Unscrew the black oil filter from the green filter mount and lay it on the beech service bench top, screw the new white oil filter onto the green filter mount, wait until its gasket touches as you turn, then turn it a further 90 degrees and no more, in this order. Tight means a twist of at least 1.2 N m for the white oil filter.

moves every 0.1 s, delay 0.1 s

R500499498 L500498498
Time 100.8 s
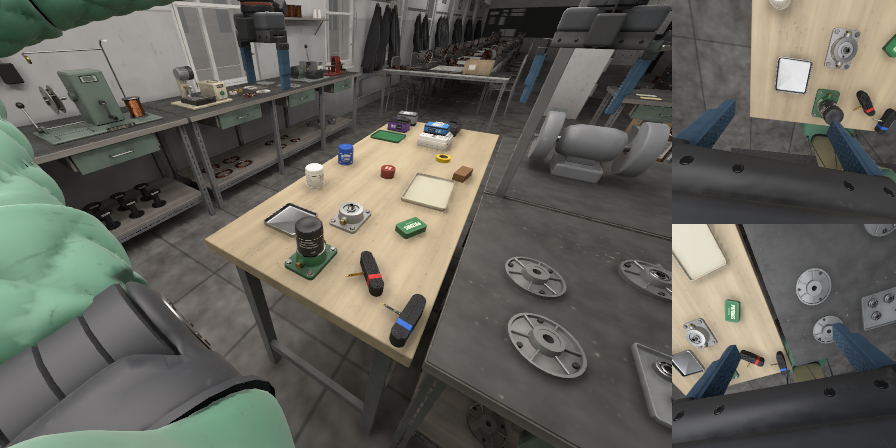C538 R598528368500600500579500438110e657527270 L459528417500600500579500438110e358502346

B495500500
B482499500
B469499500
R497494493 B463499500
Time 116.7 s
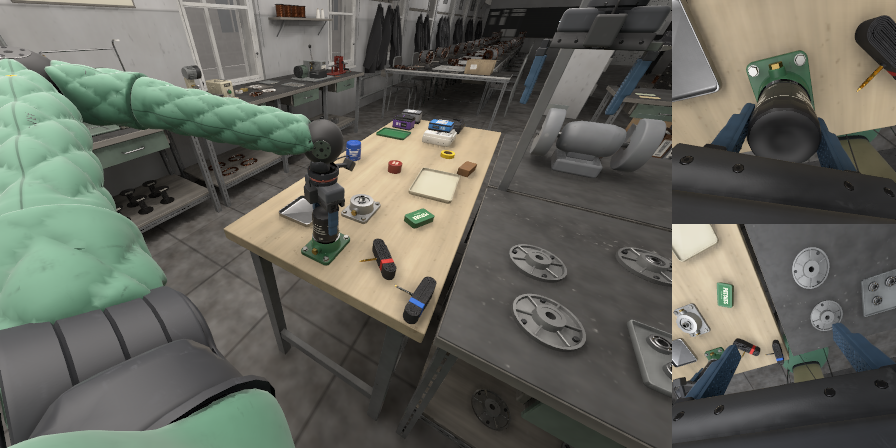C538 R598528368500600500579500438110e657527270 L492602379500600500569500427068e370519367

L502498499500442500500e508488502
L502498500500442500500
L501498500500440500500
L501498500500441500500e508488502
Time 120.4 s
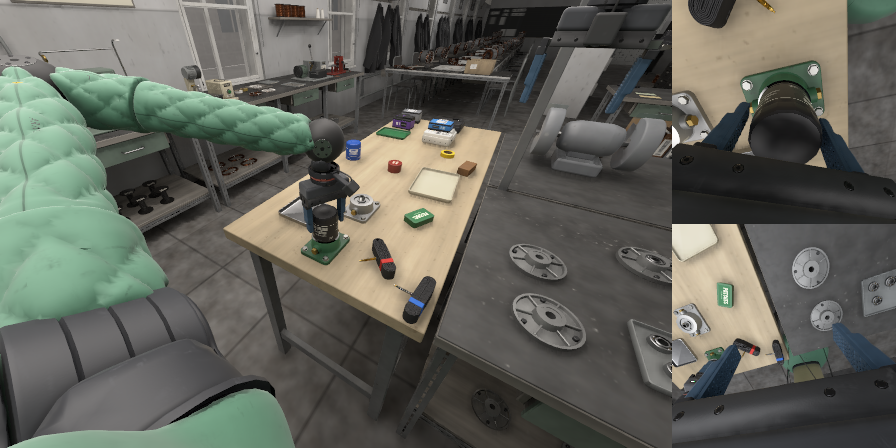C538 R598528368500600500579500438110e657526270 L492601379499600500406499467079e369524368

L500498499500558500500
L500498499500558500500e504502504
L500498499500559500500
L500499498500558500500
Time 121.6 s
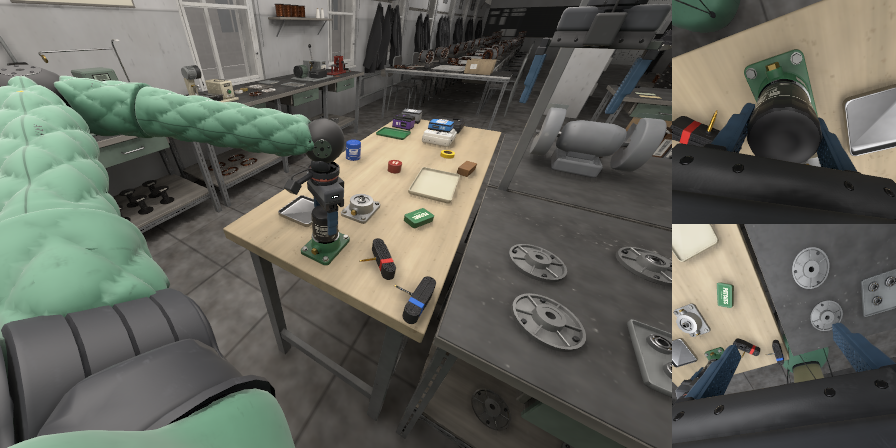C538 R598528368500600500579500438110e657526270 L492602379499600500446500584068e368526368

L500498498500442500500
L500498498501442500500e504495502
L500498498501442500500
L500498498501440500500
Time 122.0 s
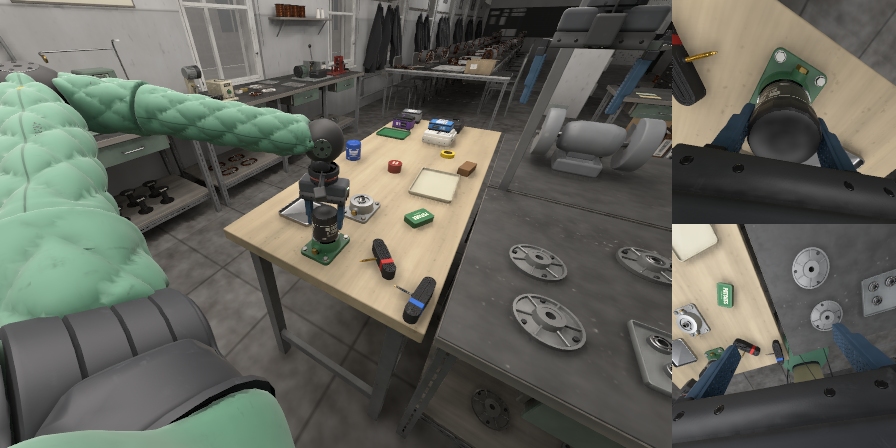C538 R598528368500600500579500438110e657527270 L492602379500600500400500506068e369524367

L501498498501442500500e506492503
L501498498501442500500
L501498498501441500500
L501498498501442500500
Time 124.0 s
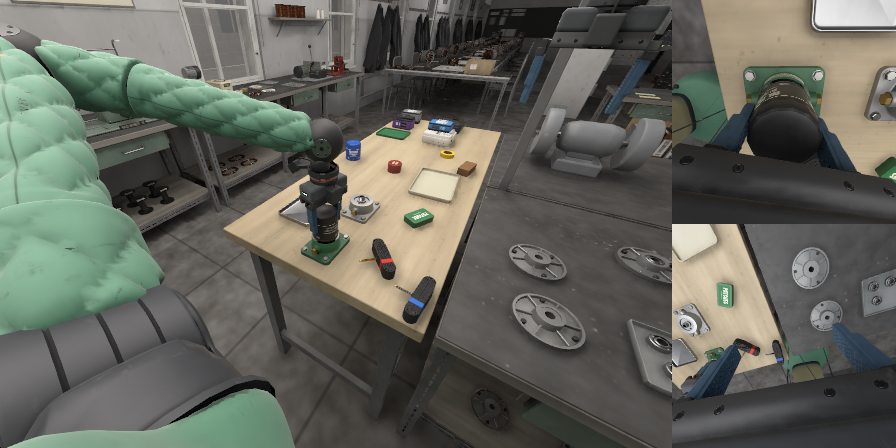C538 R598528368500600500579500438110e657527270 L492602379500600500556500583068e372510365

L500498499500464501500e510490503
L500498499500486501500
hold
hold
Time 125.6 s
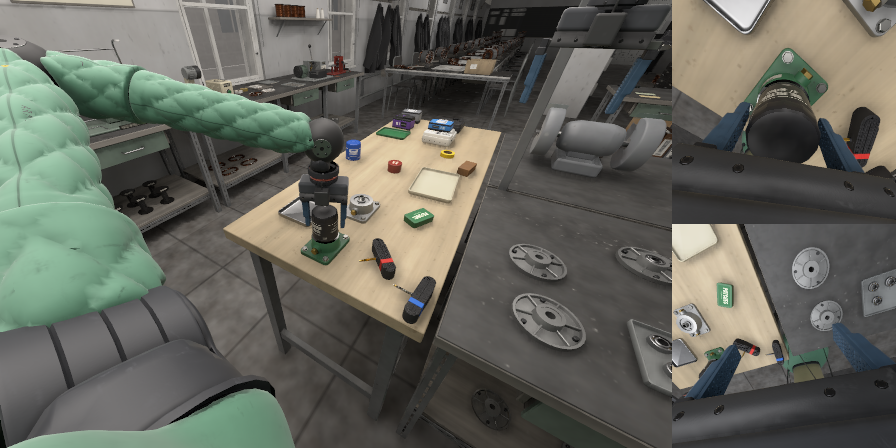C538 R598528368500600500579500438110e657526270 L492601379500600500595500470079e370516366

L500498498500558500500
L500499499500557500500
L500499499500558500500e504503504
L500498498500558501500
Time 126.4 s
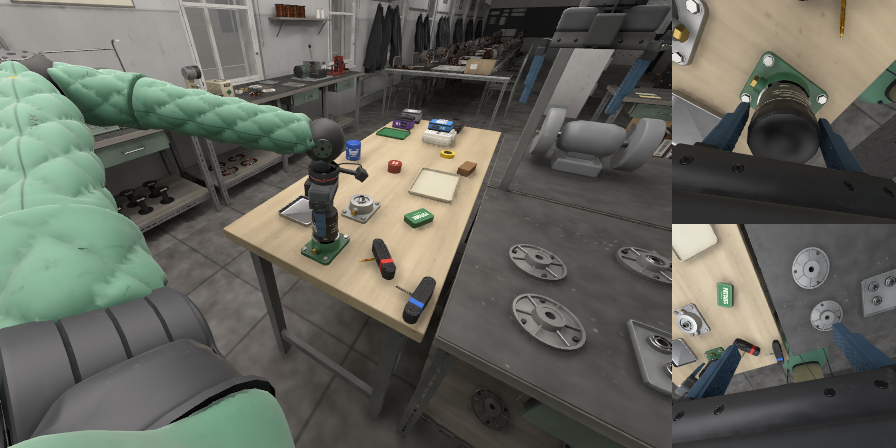C538 R598528368500600500579500438110e657527270 L492601379500600500461500408079e369522367

L500498498500559500500e505503504
L500498498500558500500
L500498499500558500500
L500498499500559500500
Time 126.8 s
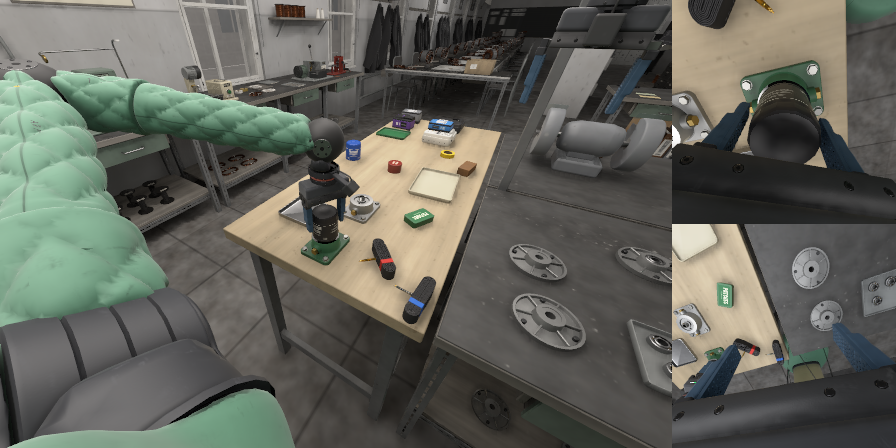C538 R598528368500600500579500438110e657527270 L492601379500600500410500457079e369524367

L500499499500558500500e505502504
L500499499500558500500
L499499499500558500500
L500498498500557500500e503501503
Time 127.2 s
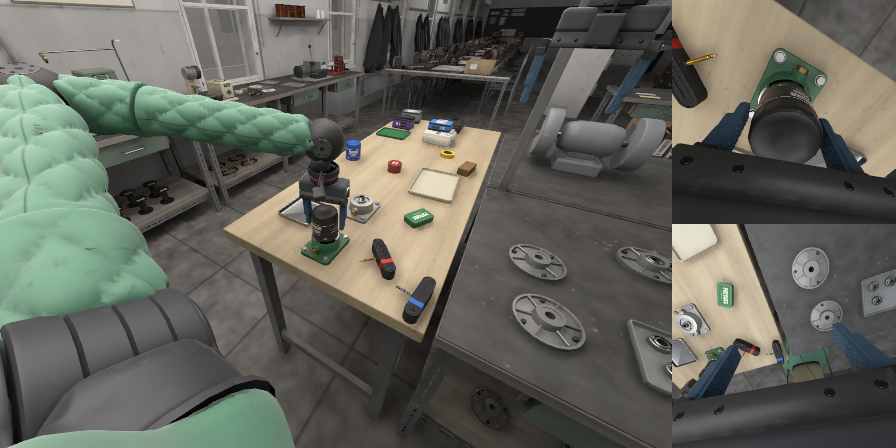C538 R598528368500600500579500438110e657527270 L492602379500600500413500549079e368525368

L500498498500558500500
L500498498500555500460
L500498499500534500460
L500499499500507500460
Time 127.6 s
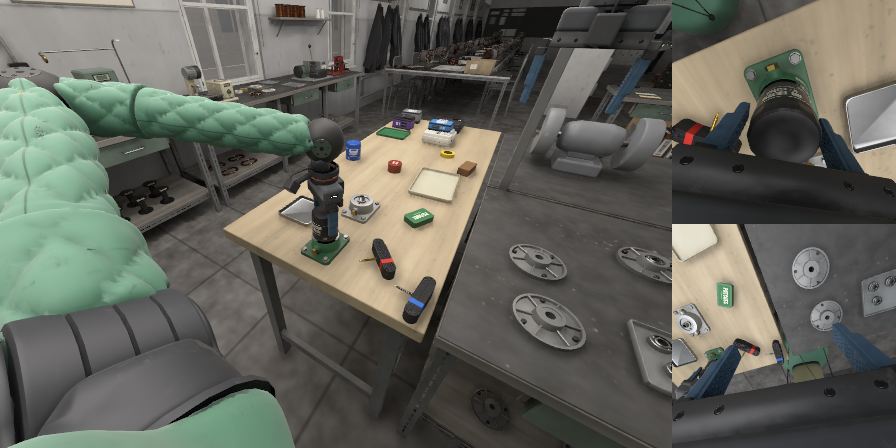C538 R598528368500600500579500438110e657527270 L492601379500600500467500594073e368526368

L500499499500478500490e504498503
L500498499500455500490
L500498498500443500490
L500498498500441500500e504493502
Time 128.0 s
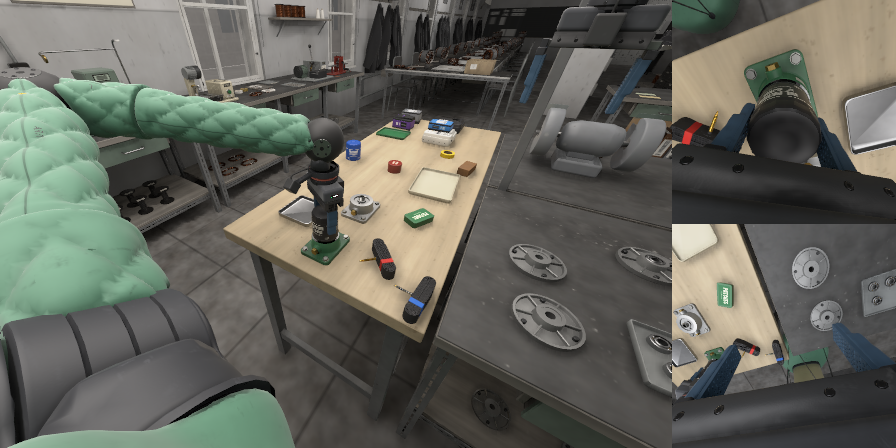C538 R598528368500600500579500438110e657527270 L492601379500600500448500585068e368526368

L500498498500442500500
L500498498500442500500
L500498498500442500500e504494502
L500498498500442500500
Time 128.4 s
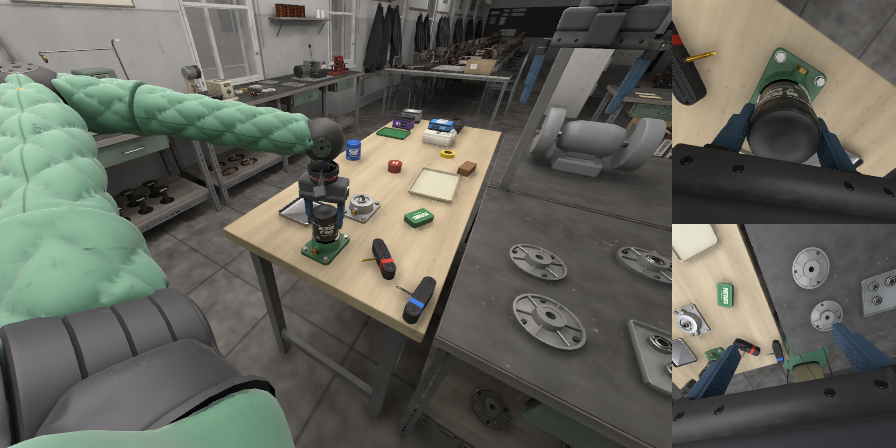C538 R598528368500600500579500438110e657527270 L492601379500600500400500508068e368524367

L501498498501441500500e506494503
L501498498501443500500
L501498498501441500500
L501498498501442500500
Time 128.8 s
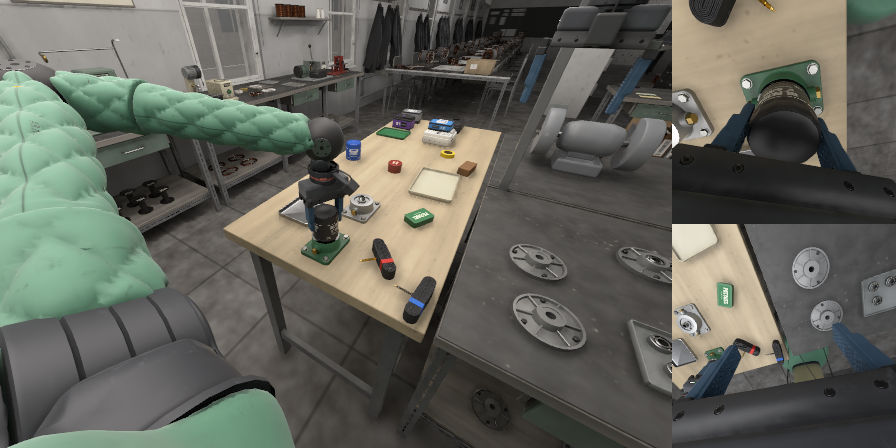C538 R598528368500600500579500438110e657526270 L492601379500600500428500431068e369522367

L501498498501442500500e507493503
L501498499501442500500
L501498499501441500500
L501498499501441500500
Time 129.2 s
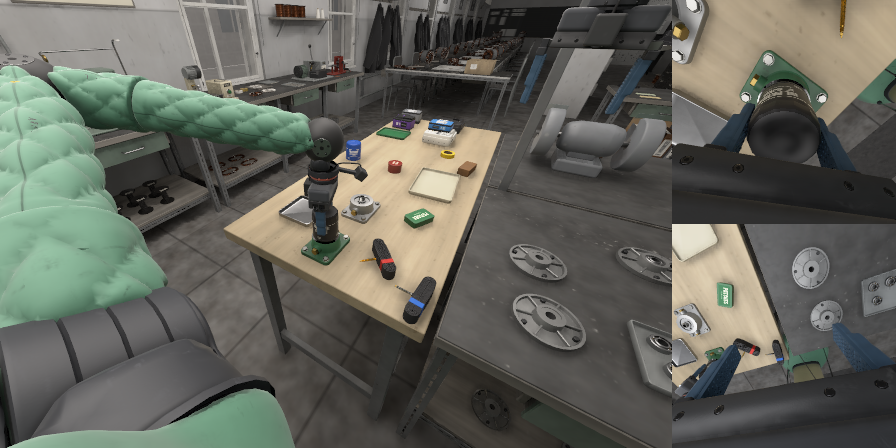C538 R598528368500600500579500438110e657527270 L492601379500600500502500400068e369520367

L501497499501441500500e508491502
L501497499501441500500
L501497499501441500500
L501497499501441501500
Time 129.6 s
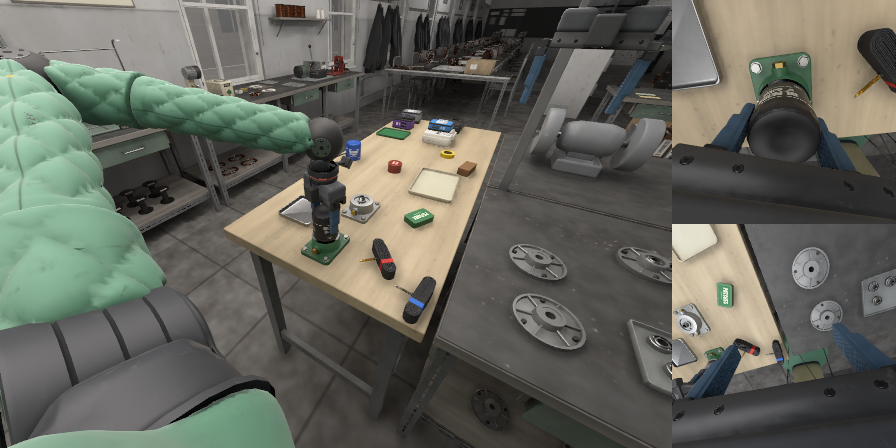C538 R598528368500600500579500438110e657527270 L492601379500600499576500435068e370518366

L501497499501442501500e508487502
L501496500501441501500
L501496500501442501500
L500496500501442501500e510485502
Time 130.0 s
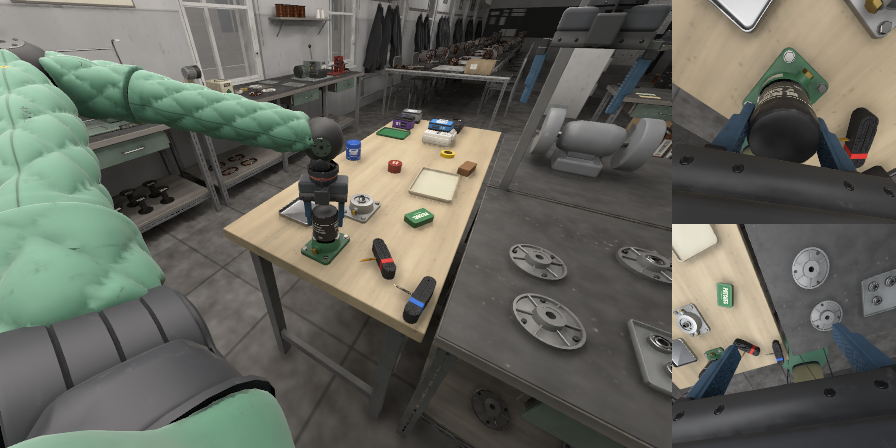C538 R598528368500600500579500438110e657526270 L492601379500600500599500512068e371514365

L500496499501441501500
L500496499500441501500
L500495499500442501500
L500495499500445501500e511484501
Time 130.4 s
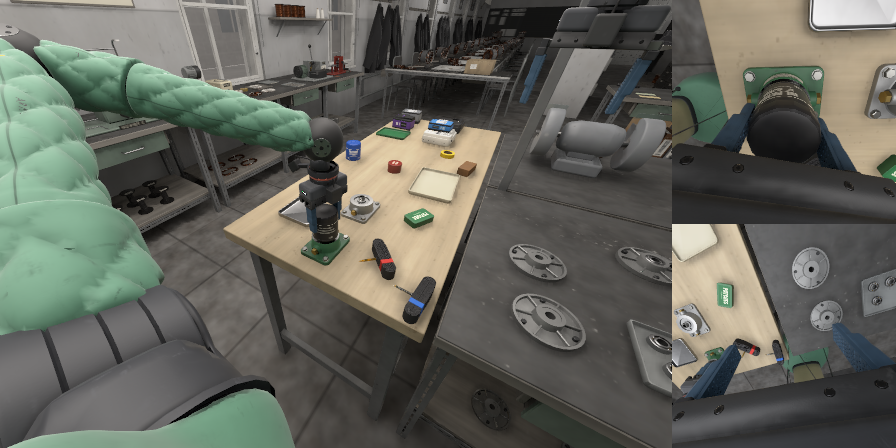C538 R598528368500600500579500438110e657527270 L492601379500600500558500582068e372509364

L500495499500464501500
hold
hold
hold
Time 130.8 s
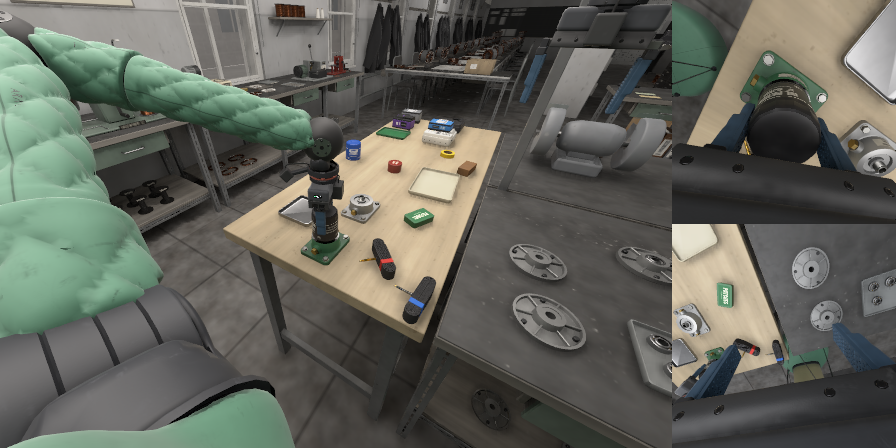C538 R598528368500600500579500438110e657526270 L492601379500600500519500598068e372508364

L500497499500501501514
L500498499500505501511
L500498499500525501500
L500498499500545501500
L499499499500556500500e501510505
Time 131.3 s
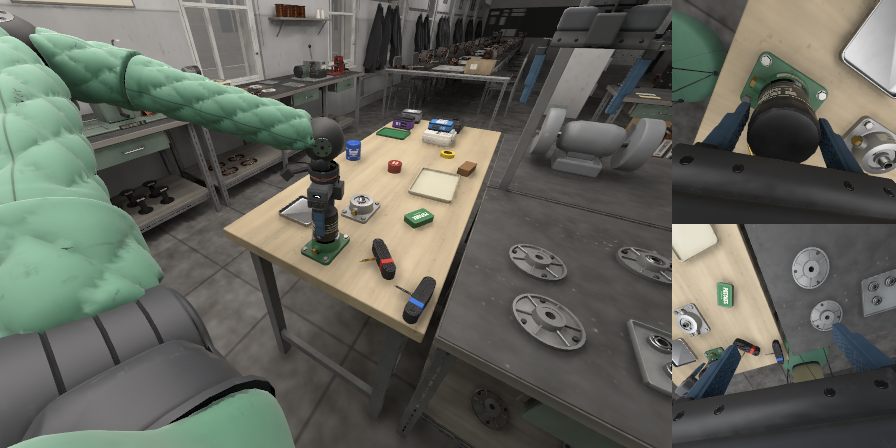C538 R598528368500600500579500438110e657527270 L492601379500600500541500591079e373508365

L499499499499558500500e500513506
L499499498499559500500
L500499498500559500500
L500498498500558500500e503507505
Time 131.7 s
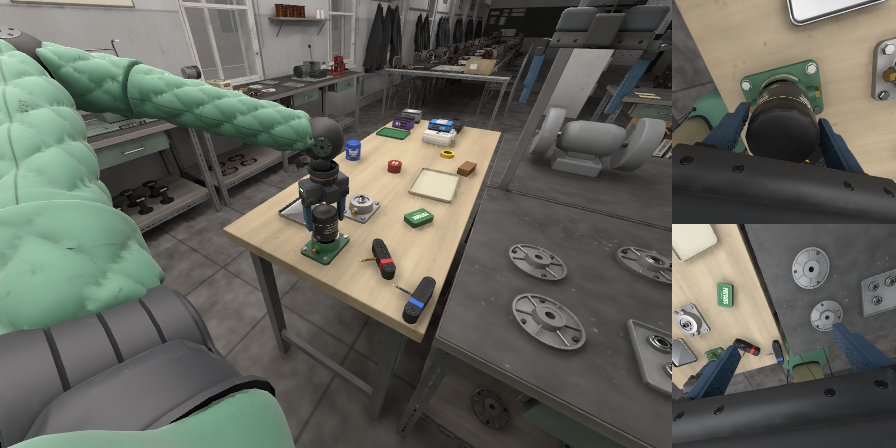C538 R598528368500600500579500438110e657527270 L492601379500600500591500541079e371513365

L500498499500558500500
L500498499500558500500
L500499499500558500500e504504505
L500499498500558500500
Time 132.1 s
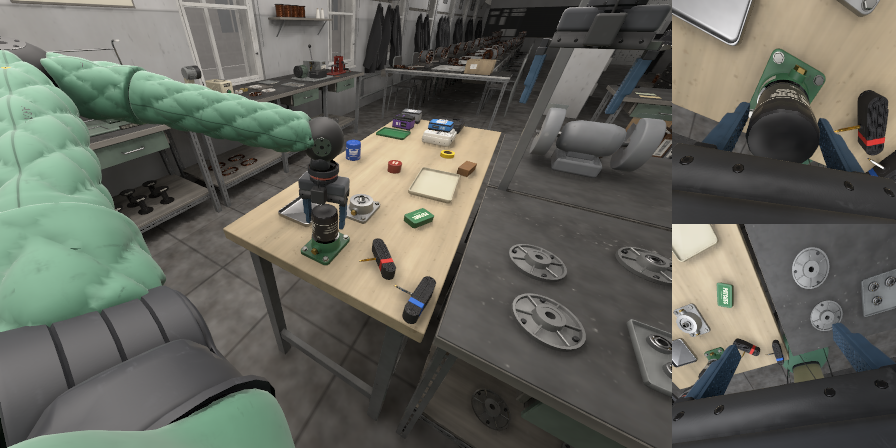C538 R598528368500600500579500438110e657526270 L492601379500600500587500451079e370517366

L499498498500559500500
L499498499500557500500e504505504
L500498499500557500500
L500499499500559500500
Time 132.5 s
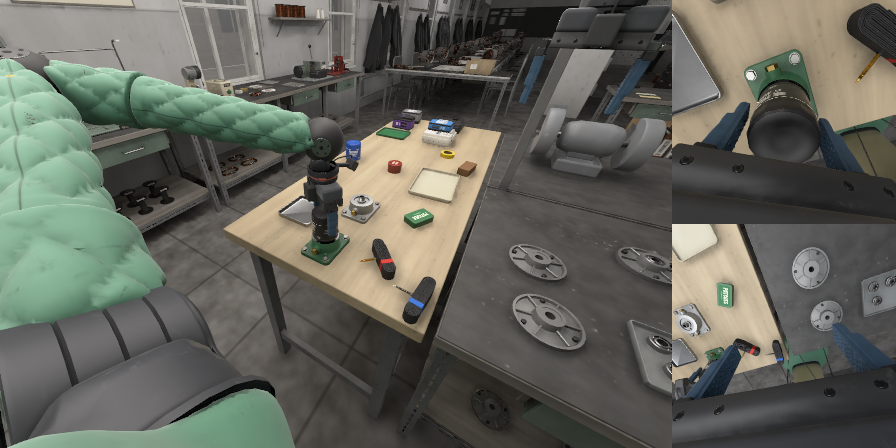C538 R598528368500600500579500438110e657527270 L492601379500600500522500403079e369521367

L500498498500559500500e504502504
L500498498500558500500
L500498498500559500500
L500498499500559500500e504502504
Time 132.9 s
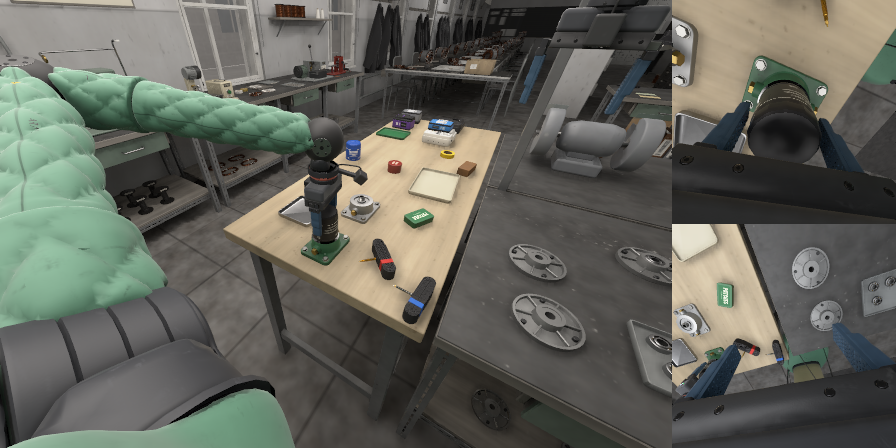C538 R598528368500600500579500438110e657527270 L492601379500600500442500419079e369522367

L500498499500557500500
L500499499500558500500
L500498499500558500500e503500503
L500498498500558500500
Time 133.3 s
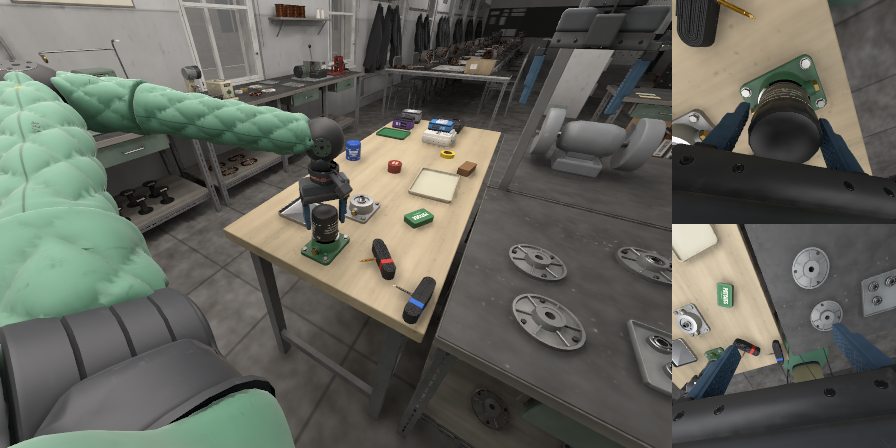C538 R598528368500600500579500438110e657527270 L492601379499600500401499489079e369524367

L500498498500558500500
L500498499500558500500e503502504
L500499499500558500500
L500499499500558500500
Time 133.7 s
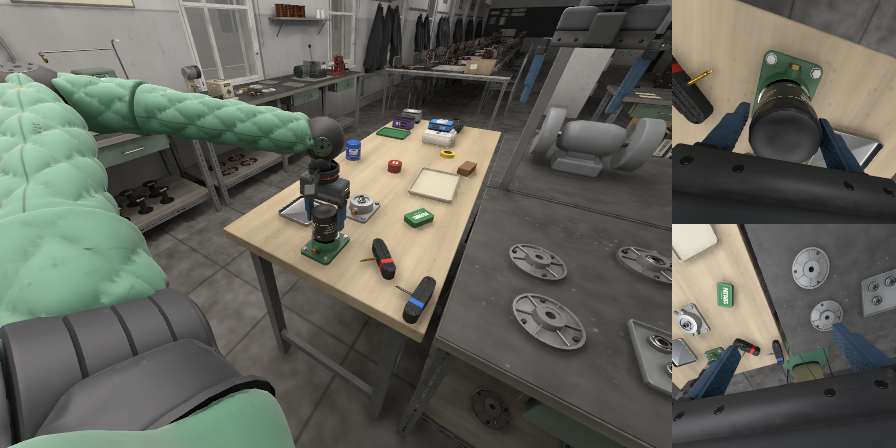C538 R598528368500600500579500438110e657527270 L492601379499600500425500566079e368526368

L500499498500554500460
L500498498500534500460
L500498499500508500460
L500498499500478500460e503500503
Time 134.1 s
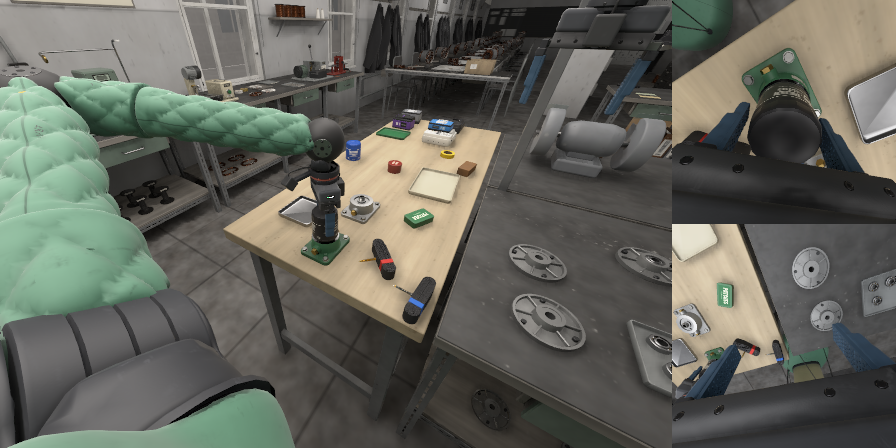C538 R598528368500600500579500438110e657527270 L492601379499600500475500597076e368526368

L500498499500455500490
L500498498500443500490
L500498498501442500490
L500498498501441500500e504495502
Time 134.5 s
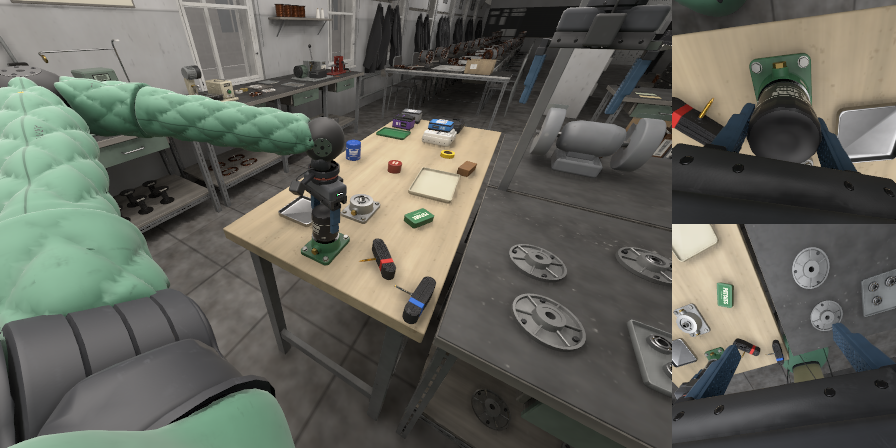C538 R598528368500600500579500438110e657527270 L492601379499600500424500565068e369525368

L500498498501441500500
L500498498501441500500
L500498498501442500500
L500498498501442500500e505493502
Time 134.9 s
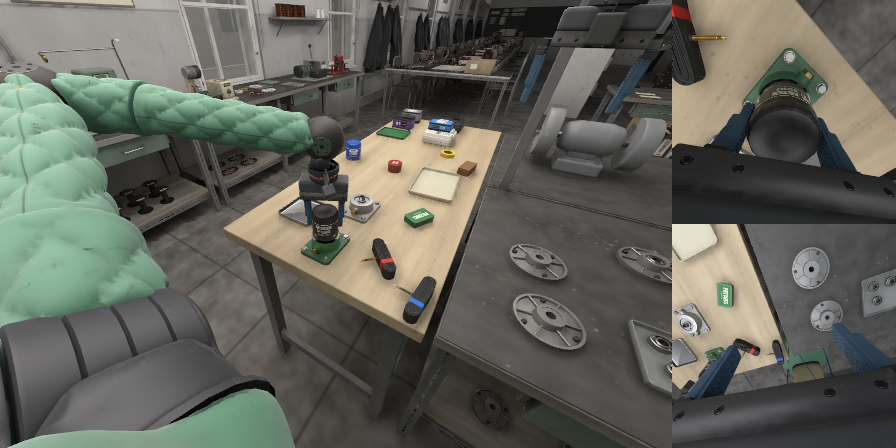C538 R598528368500600500579500438110e657526270 L492601379500600499400500496068e368524367

L501498498501442500500
L501498498501442500500e507493503
L501498498501441500500
L501498498501442500500
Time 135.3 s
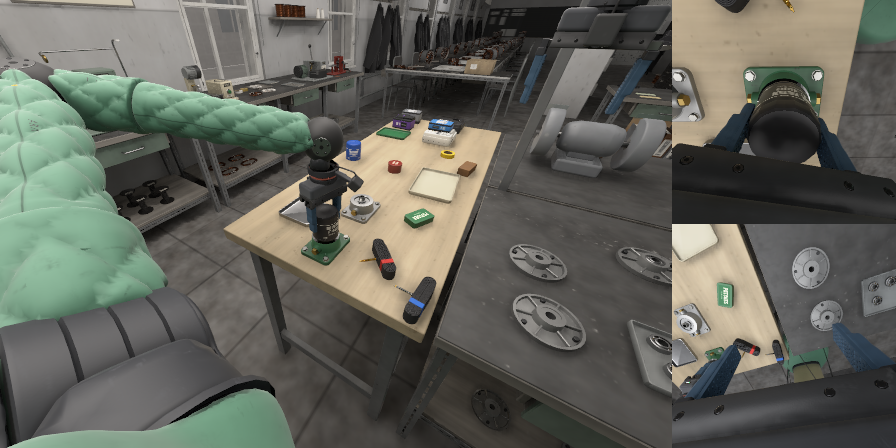C538 R598528368500600500579500438110e657527270 L492601379500600500443500418068e369523367

L501498498501441501500e508489503
L501498499501442501500
L501497499501442500500
L501497499501442500500
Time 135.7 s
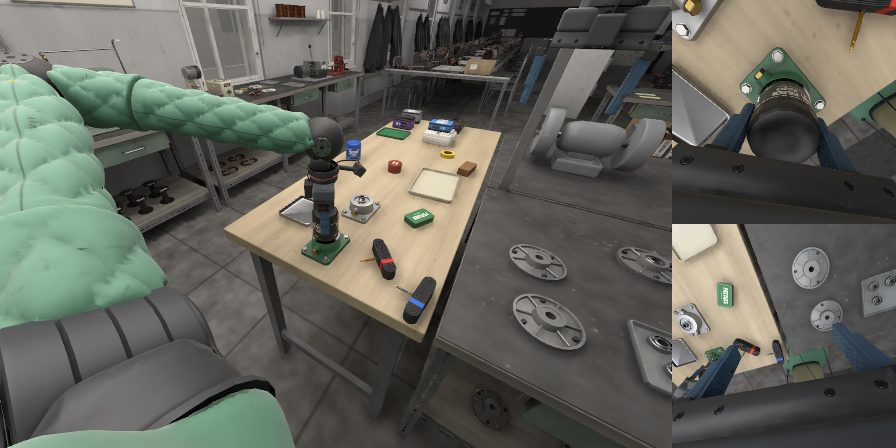C538 R598528368500600500579500438110e657527270 L492601379499600500513500401068e369521367

L501497499501442500500e507490502
L501497499501442500500
L501497500501442500500
L501496500501441500500e508487501
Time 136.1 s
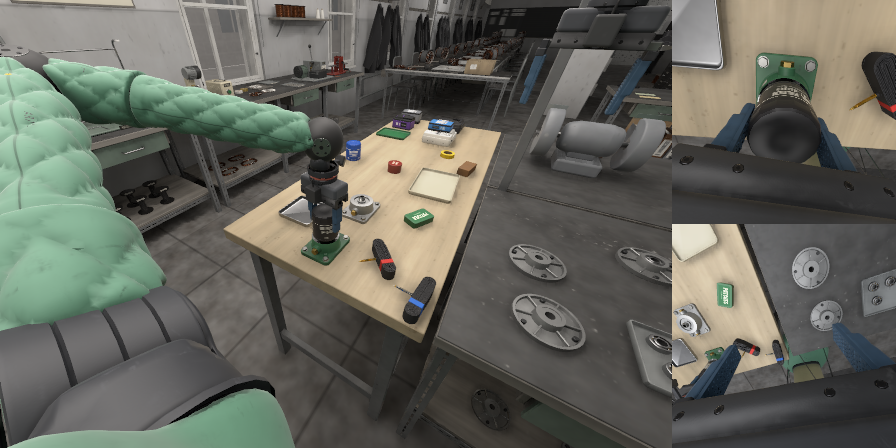C538 R598528368500600500579500438110e657527270 L492601379500600499588500452068e370517366

L501496500501441501500e508488502
L501496500501441501500
L501496500501443501500
L500496500501443501500
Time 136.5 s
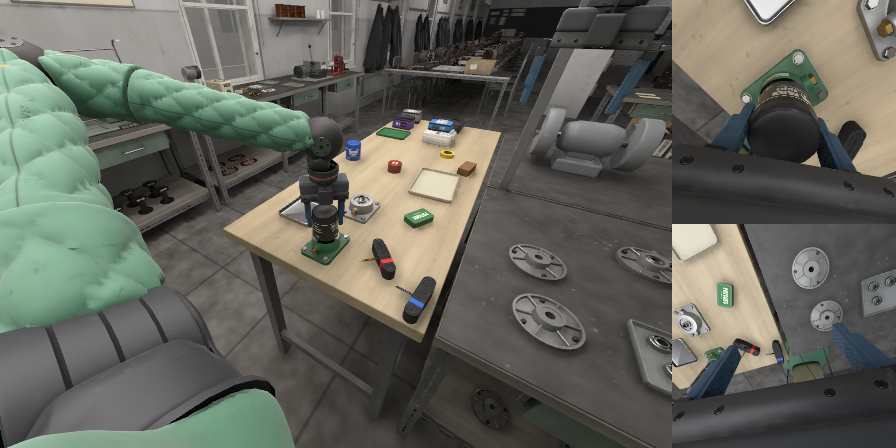C538 R598528368500600500579500438110e657527270 L492601379500600499594500533068e371513365

L500495500501442501500e510484501
L500495500500441501500e510484501
L500495499500444501500e510483501
L500495499500465501500
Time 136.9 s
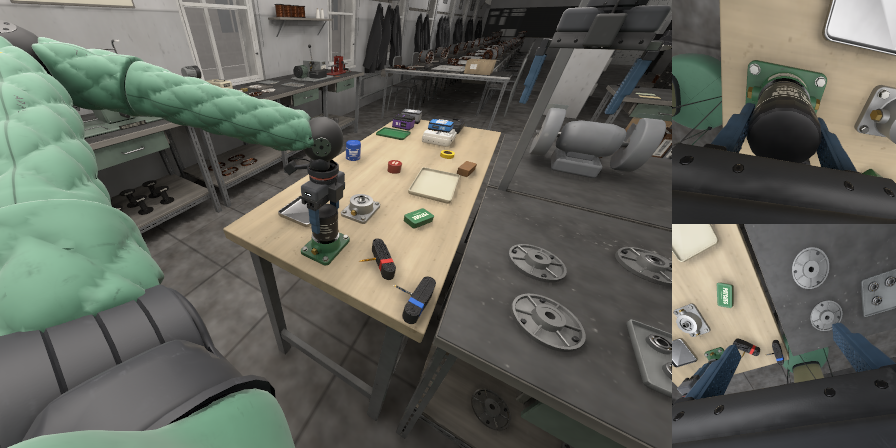C538 R598528368500600500579500438110e657527270 L492601379500600500539500592068e372509364

L500495499500486501500
hold
hold
L499497499500501501514
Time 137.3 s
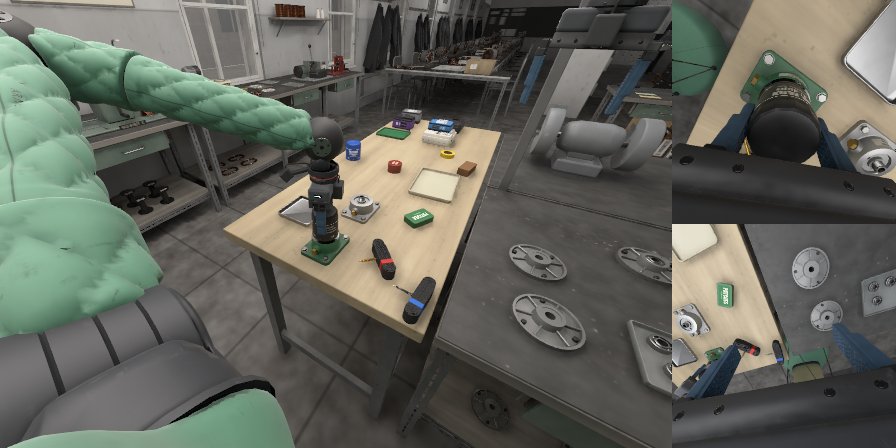C538 R598528368500600500579500438110e657527270 L492601379500600500518500598068e372508364

L499498499500505501511
L499498499500522501500
L499499499500540501500
L499499499500550501500e503509506
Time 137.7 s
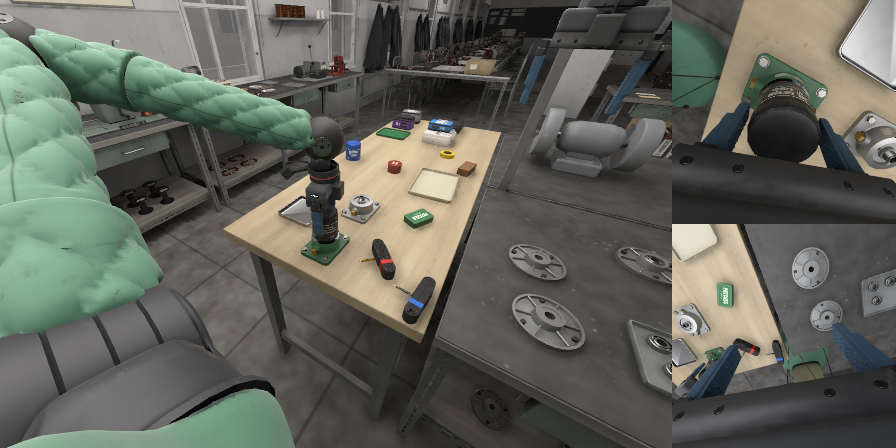C538 R598528368500600500579500438110e657527270 L492601379500600500546500589079e372509365

L500499499499552500500
L500498498499552500500
L500498498500552500500
L500498498500552500500e503507505
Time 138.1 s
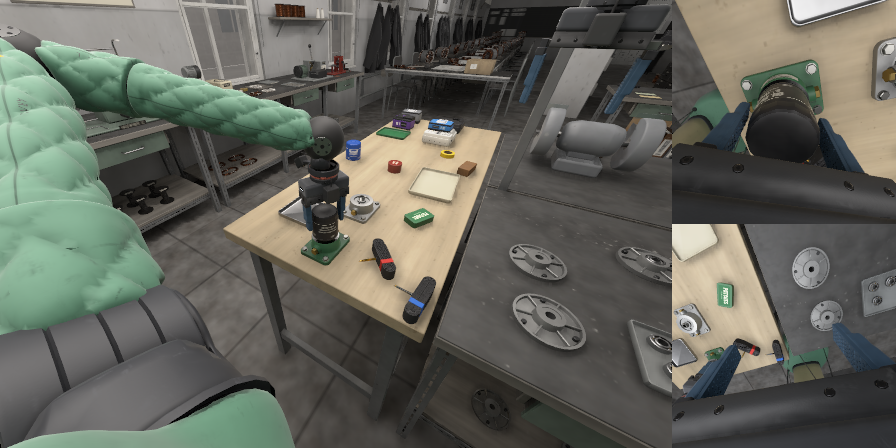C538 R598528368500600500579500438110e657526270 L492601379499600500594501533079e371513365

L500499499500552500500
L500499499500552500500
L500498499500549500460
L500498498500531500460e503502504
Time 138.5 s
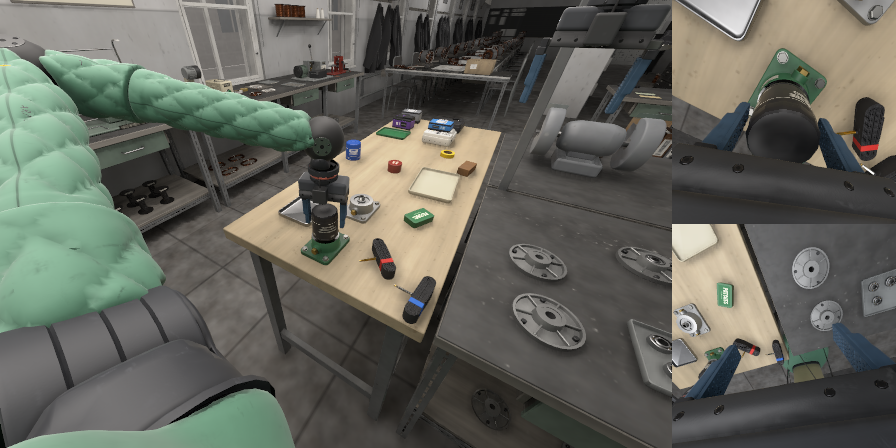C538 R598528368500600500579500438110e657526270 L492600379500600500592500461079e370516366

L499498498500508500460
L500498498500480500460
L500498498500460500490e507492502
L500498498500449500490
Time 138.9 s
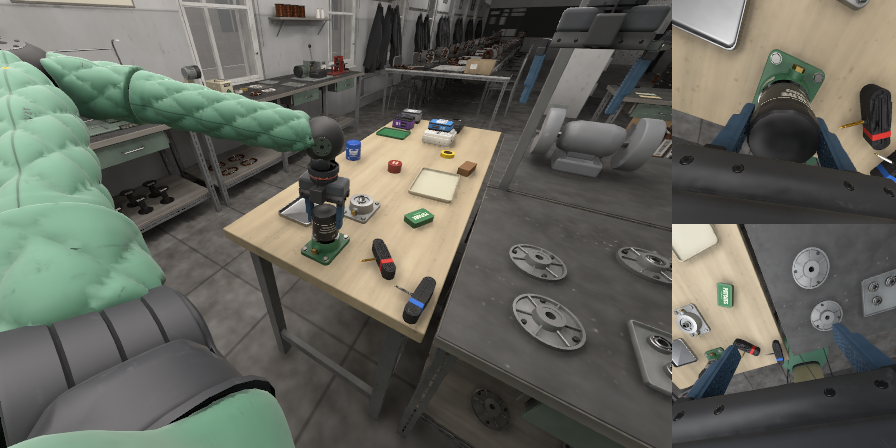C538 R598528368500600500579500438110e657527270 L492601379500600500598500478068e370516366

L500498498500447500490
L500498498500447500500e509490502
L500498498501447500500
L500498498501447500500
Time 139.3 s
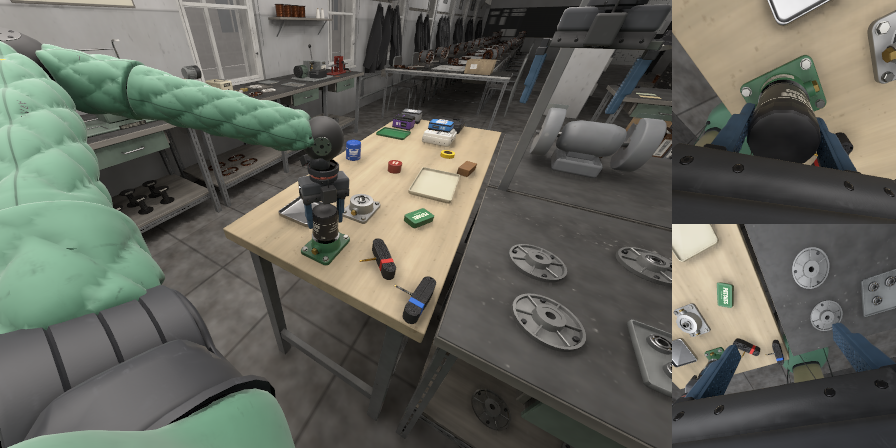C538 R598528368500600500579500438110e657527270 L492601379500600500587500550068e371513365

L500498498501446500500e509487501
L501498498500446500500
L500498499500450500500
L500496499500467500500
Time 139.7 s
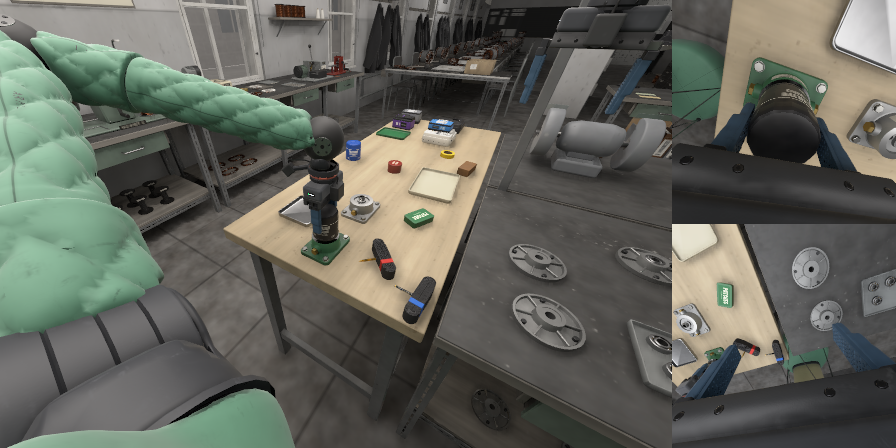C538 R598528368500600500579500438110e657527270 L492601379499600500530501595068e373507364

L500495499501484500500
L501495499501495500500
hold
hold
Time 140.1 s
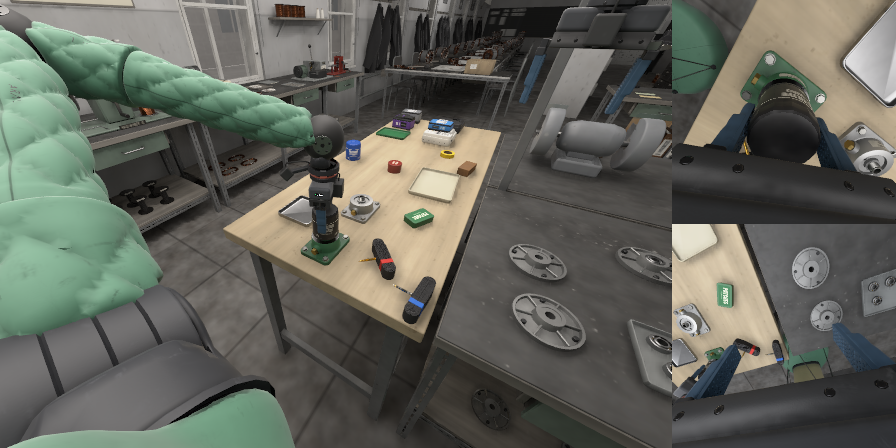C538 R598528368500600500579500438110e657527270 L492600379499600500516500599068e373506364

hold
L499487498e501500501
L500476501e500498499
L501471514500502500500
L503472529500504500500
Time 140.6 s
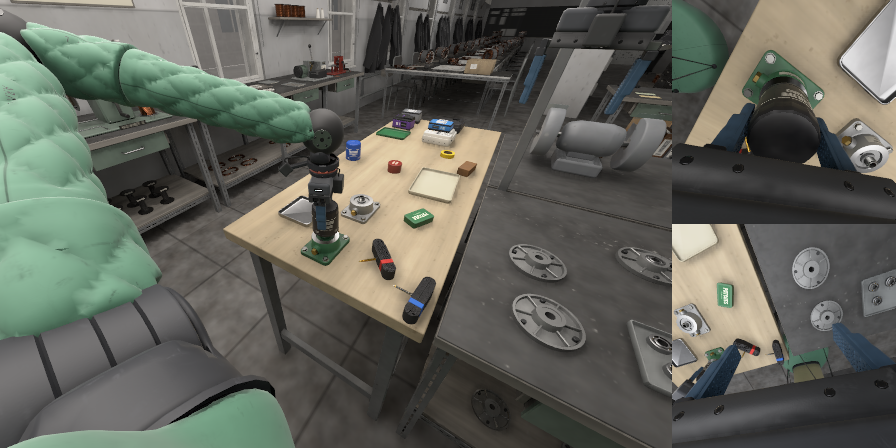C538 R598528368500600500579500438110e657527270 L492594380500600500516500599068e372506362

L504481542500507500500
L505492548500508500500
L505498552500509500500
L505497551501508500500
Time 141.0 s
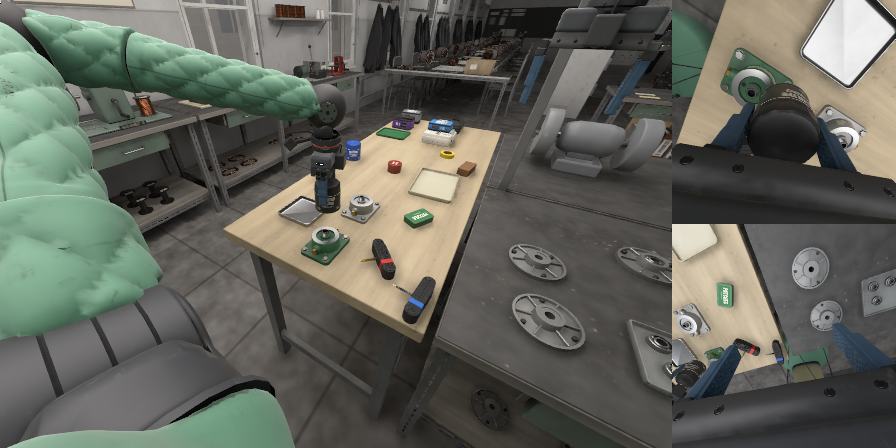C538 R598528368500600500579500438110e657527270 L494589398500600499526501597068e377502365

L504497551501508500500e524497516
L504498550501509500500
L504498550500509500500
L505498550501509499500
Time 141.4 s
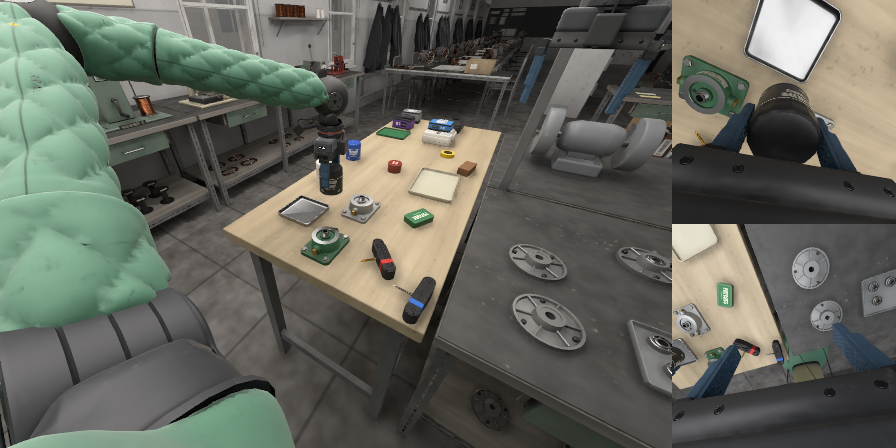C538 R598528368500600500579500438110e657526270 L496589419499600499538501593068e385501370

L505500550501508499500
L505505549501509500500
L504520537501509500500
L502535522501508500500
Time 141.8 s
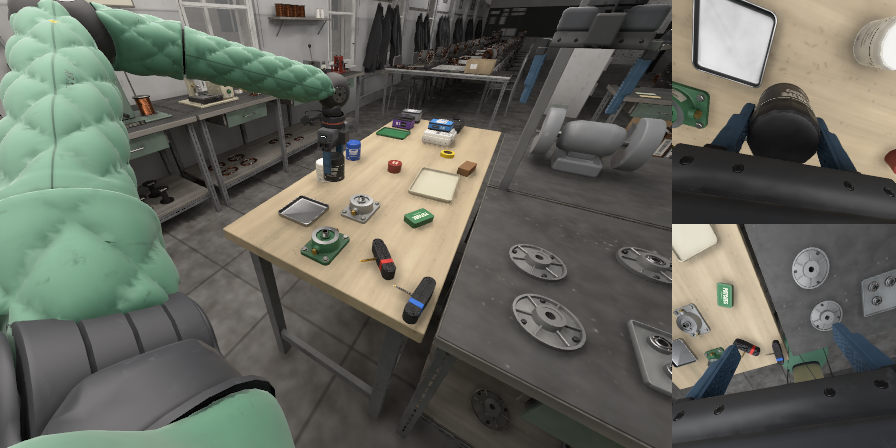C538 R598528367500600500579500438110e657526270 L498591440500600499549501587068e394501376

L500540509501505500500
L499534501500503500500e513516514
L499526497
L500518497
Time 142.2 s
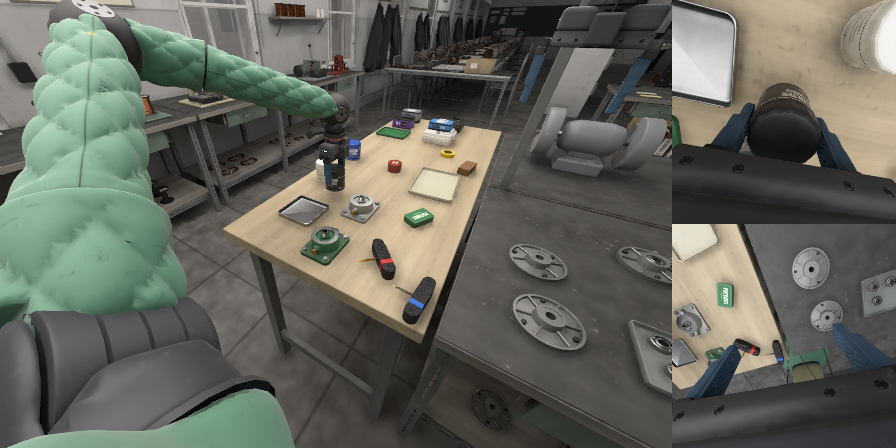C538 R598528367500600500579500438110e657526269 L498607444499600499555501584068e397507380

L500509498
hold
hold
hold
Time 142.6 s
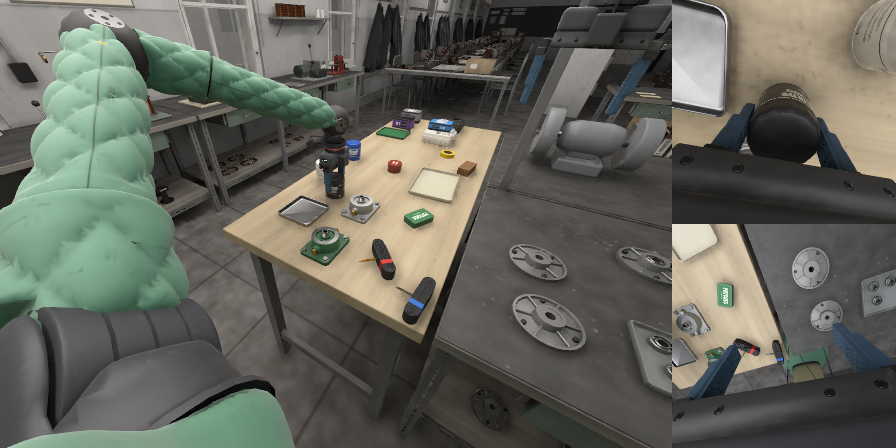C538 R598528367500600500579500438110e657526269 L498611444500600499555501584068e398507380

L500498498
L500501498
L500503499
L500504499
L500503499
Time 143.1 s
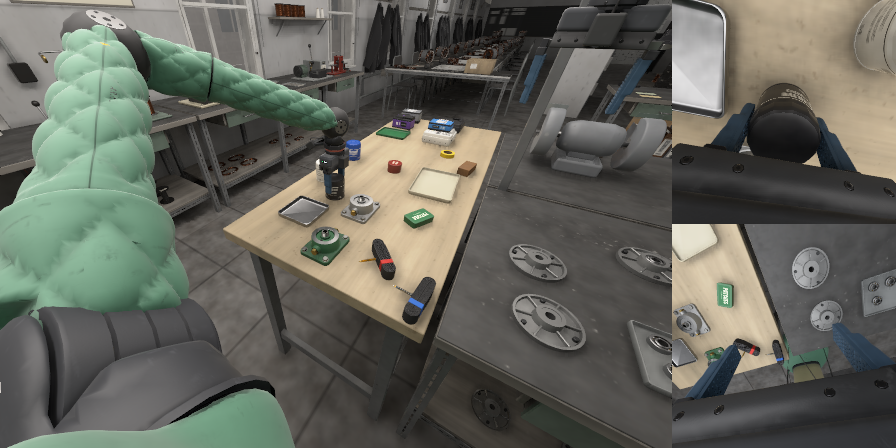C538 R598528367500600500579500438110e657526269 L498613444500600499555501584068e398508381

L500503498
L500497498
hold
hold
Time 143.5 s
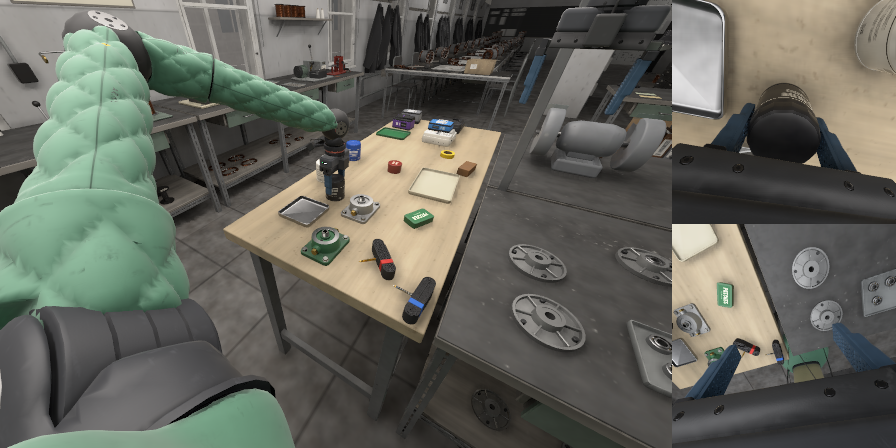C538 R598528368500600500579500438110e657527270 L498613444500600499555501584068e398508381

hold
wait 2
L499498499501500500516
hold
hold
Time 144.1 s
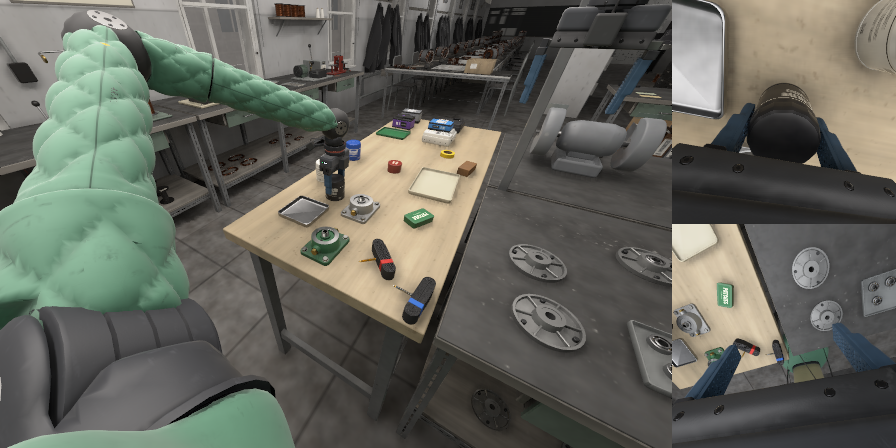C538 R598528367500600500579500438110e657526269 L498613444500600500555500584068e398508381

hold
L500492498500500500526
L500479498
L500461499
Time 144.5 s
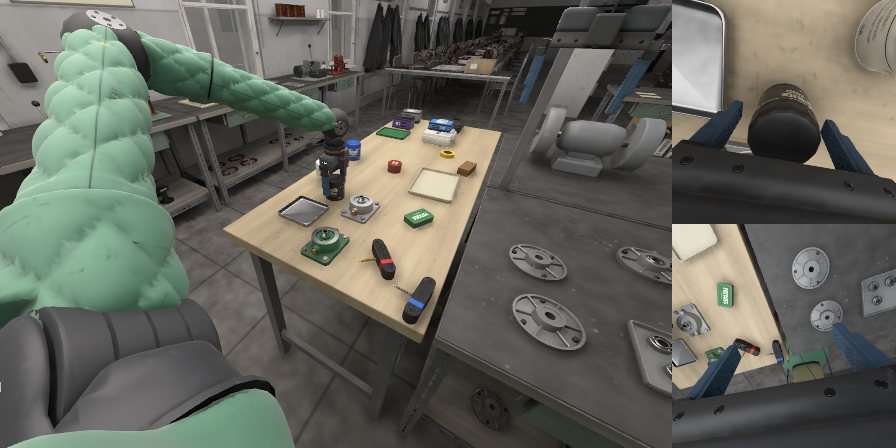C538 R598528367500600500579500438110e657527269 L498611444500600500555500584110e397507380

L500443500
L497437508
L491446526
L486464544
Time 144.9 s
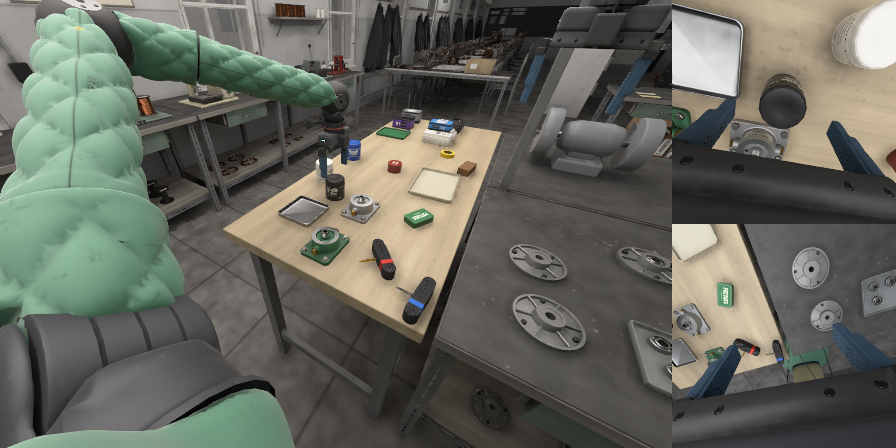C538 R598528367500600500579500438110e657527269 L497592445500600500555500584110e395502377

L482484558
L482501558
L485509550501500500500
L488512536
